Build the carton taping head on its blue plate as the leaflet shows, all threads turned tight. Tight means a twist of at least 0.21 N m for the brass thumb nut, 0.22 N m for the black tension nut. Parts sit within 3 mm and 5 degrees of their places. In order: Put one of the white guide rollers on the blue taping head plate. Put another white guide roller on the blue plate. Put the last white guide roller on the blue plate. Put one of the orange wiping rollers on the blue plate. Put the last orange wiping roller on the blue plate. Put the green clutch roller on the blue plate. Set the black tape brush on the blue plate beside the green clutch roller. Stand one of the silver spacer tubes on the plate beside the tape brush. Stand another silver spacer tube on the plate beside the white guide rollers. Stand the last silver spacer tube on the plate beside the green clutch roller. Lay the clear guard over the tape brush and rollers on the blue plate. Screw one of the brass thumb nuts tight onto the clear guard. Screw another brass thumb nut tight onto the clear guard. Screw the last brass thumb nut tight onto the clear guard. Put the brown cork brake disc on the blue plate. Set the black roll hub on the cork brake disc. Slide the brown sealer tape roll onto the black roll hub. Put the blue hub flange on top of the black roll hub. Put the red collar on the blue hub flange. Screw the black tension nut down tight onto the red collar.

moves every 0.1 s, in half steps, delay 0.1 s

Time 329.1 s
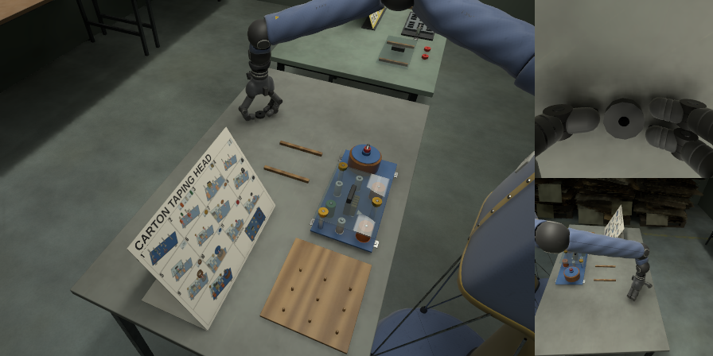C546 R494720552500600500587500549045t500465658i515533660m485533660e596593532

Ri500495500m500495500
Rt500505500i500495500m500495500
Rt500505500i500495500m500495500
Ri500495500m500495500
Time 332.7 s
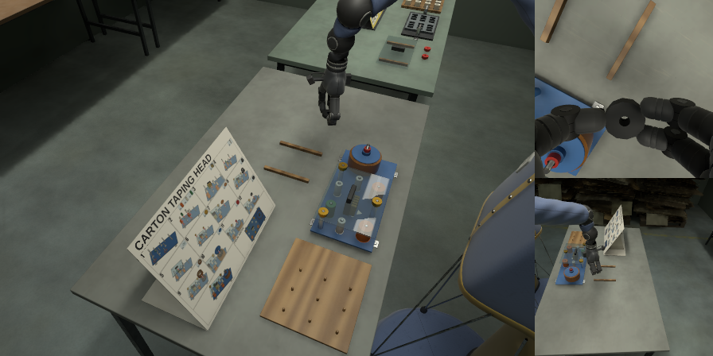C546 R556683500499600501485499599029t500472658i515524660m485523660e645551543

R591502419498454498500e532494505
R586502424498464498500e526496505
R577504432497474497500
R558506446499486496500
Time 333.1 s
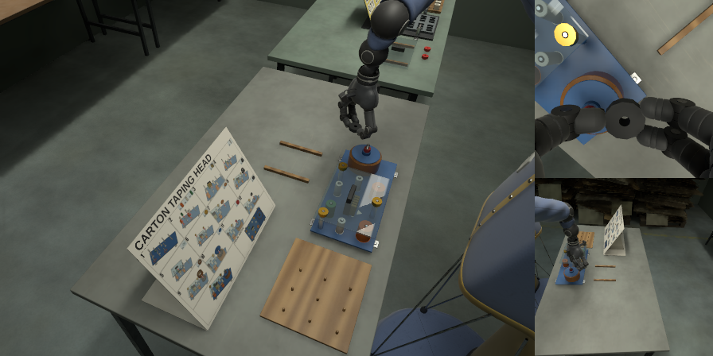C546 R575684485499600500458499591029t500472658i515524660m485523660e651549544

R541506462500494498500
R524506476
R513506487
hold
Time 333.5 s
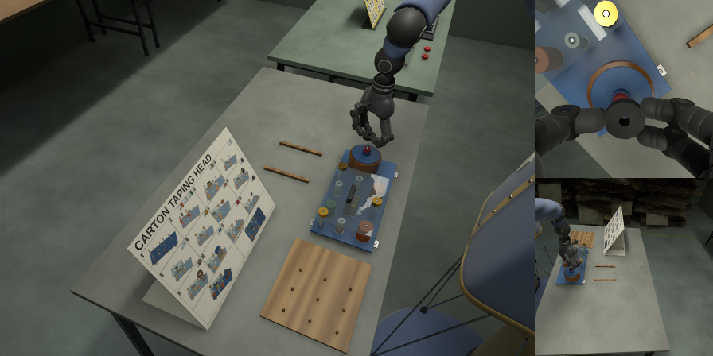C546 R581686479500600500455499590029t500472658i515524660m485523660e651550544

hold
hold
R501506496
R501514496
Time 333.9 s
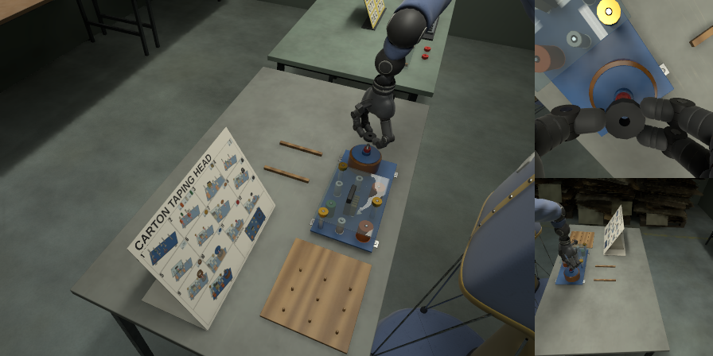C546 R581687479500600500456500590029t500472658i515524660m485523660e650550545

R501516496500500498500
R502516498e495510503
R502516498
R501516496
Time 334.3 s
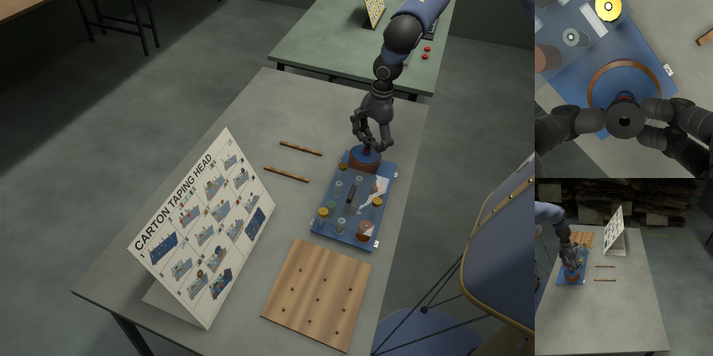C546 R581691479501600500456501590029t500472658i515524660m485523660e648552545

R501512496e501524512
R502508498500502502500e505534515
R500504498500516502500e508540519
R501500496500534500500
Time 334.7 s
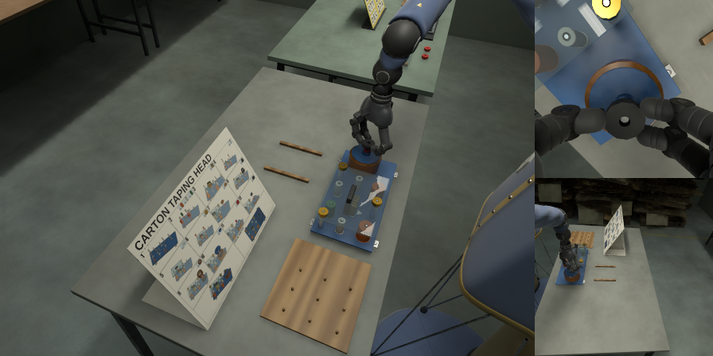C546 R581693479500600500460500592029t500472658i515524660m485523660e648558547

R499500496500560500500
R499500496502582500500
R499498496502592500500e503512505
R500500498500594500500
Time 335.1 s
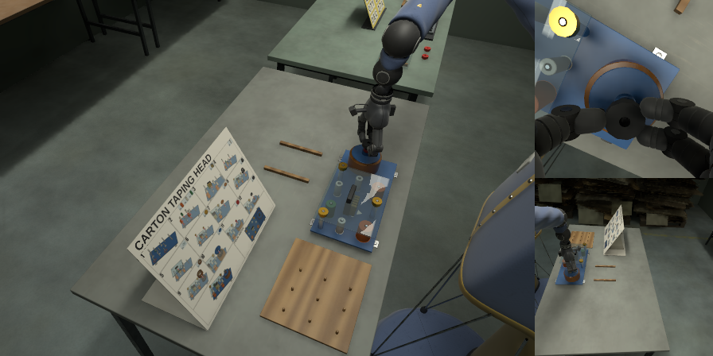C546 R581693479500600500514500599029t500472658i515524660m485524660e647560548

R500500498500596500500e505510505
R500500498500596498500
R500500498502596498500e501506504
R500498498502594500500
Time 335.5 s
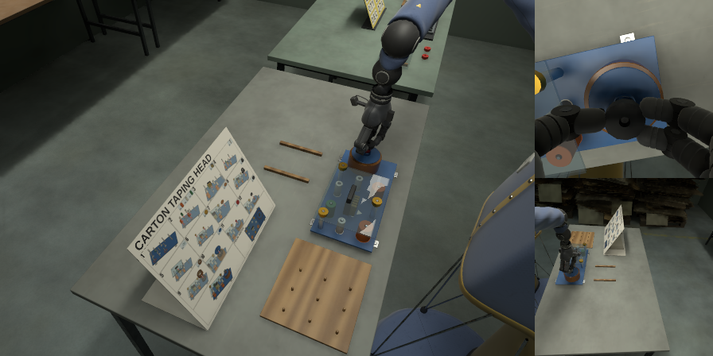C546 R581694479501600500576500565029t500472658i515524659m485523660e648561549

R500498498502594500500e505510505
R500500498500596500500
R500500498500594500500e505510505
R502498498502594500500
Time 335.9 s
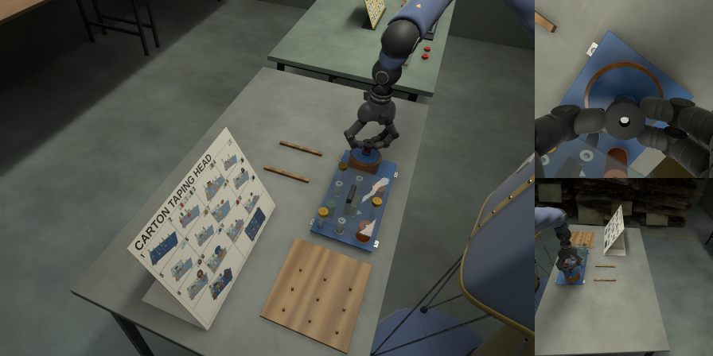C546 R581694479500600500600500498029t500472658i515524659m485523660e648563550

R502500498502594500500e503508503
R502500498500594500500
R502498498500594500500e510510506
R502500498500594498500
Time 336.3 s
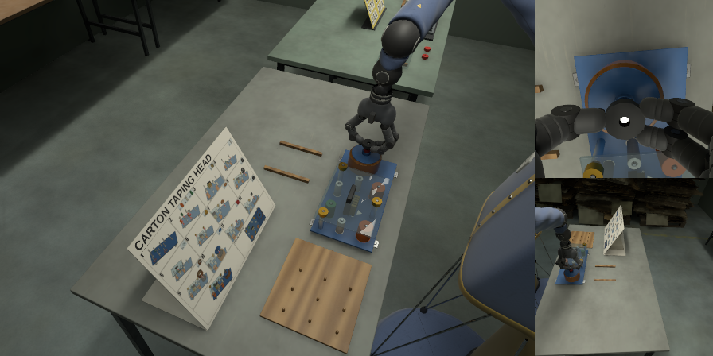C546 R581694479500600500574500433029t500472658i515524659m485523660e648564550

R502500498502594498500e501508504
R502498498502594500500
R502498498502594500500e505508505
R502500498500594500500
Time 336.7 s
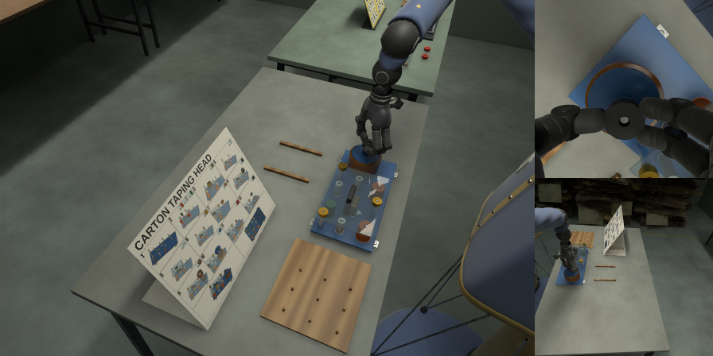C546 R581694479500600500512500401029t500472658i515524660m485523660e648565551

R502500498500594500500e507508505
R503498497500594500500
R502498498502594500500
R502500498502594498500e503510505
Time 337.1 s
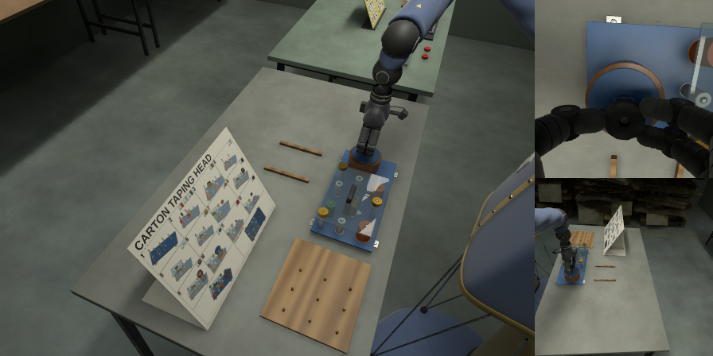C546 R581694479500600500444500417029t500472658i515524660m485524660e648566551

R501500496500596500500
R501498496500594500500e510508506
R501498496500594500500
R501500496500594500500e505508503
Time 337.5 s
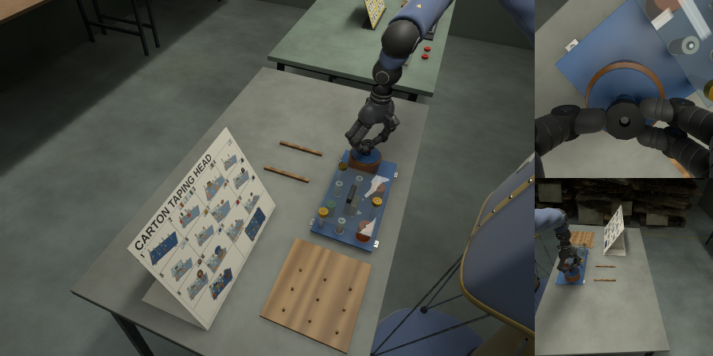C546 R581694479500600500403500475029t500472658i515524660m485523660e649567552

R501500496500594500500
R501498496502586500500
R501498496500550500500
R501500496500516500500e504500499
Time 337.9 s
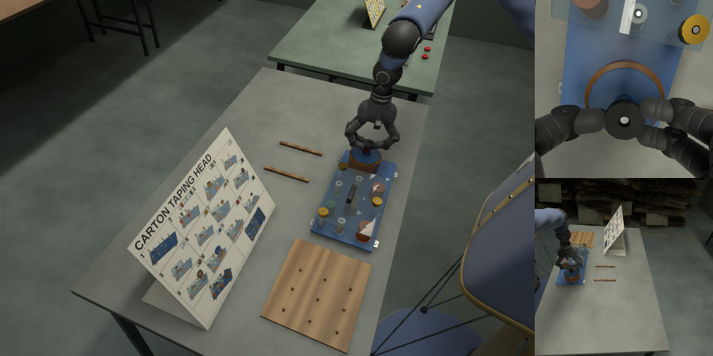C546 R581694479500600500405500532029t500472658i515524660m485523660e649569552

hold
hold
Rt500505499i500496499m500496498
R501498496500496500500t500501500i500499500m500499500
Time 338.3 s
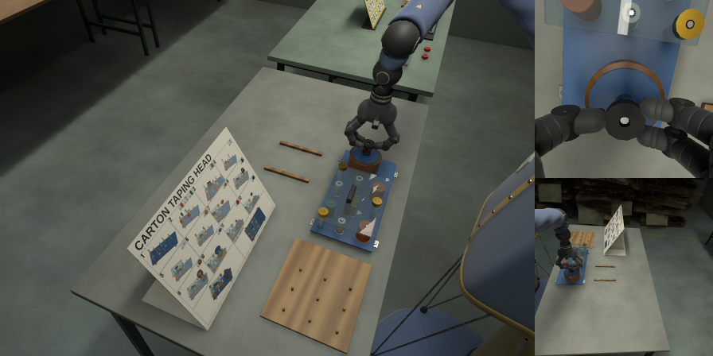C546 R581694479500600500406500533029t500472658i515524660m485524660e649567552

R501498496500488500500t500499500i500501500m500501500
R502500498500474500500t500498500i500502500m500502500
R502500498500446500500t500496500i500503500m500503500
R500498498500420500500t500495501i500504500m500504500e502500500
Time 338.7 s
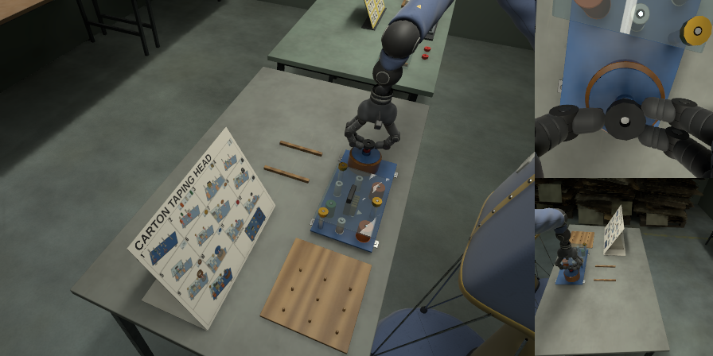C546 R582694479500600500401500512034t500470658i515527660m485526660e649568552

R499496496500408500500t500496500m500504500
R499496496500406500500t500499500i500503500m500504500e505500503
R502498498500406500500e504498501
R500498498500406500500t500501500
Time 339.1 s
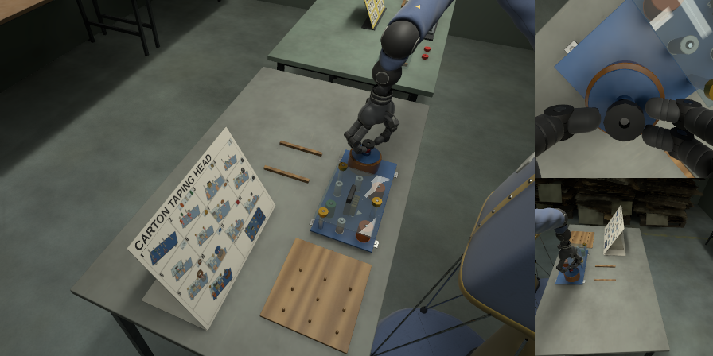C546 R581694479501600500417501444041t500467658i515530660m485531660e648566551

R500498498498406500500e506500501
R500498498498408500500
R500498498500408502500e506498501
R500498498500408502500
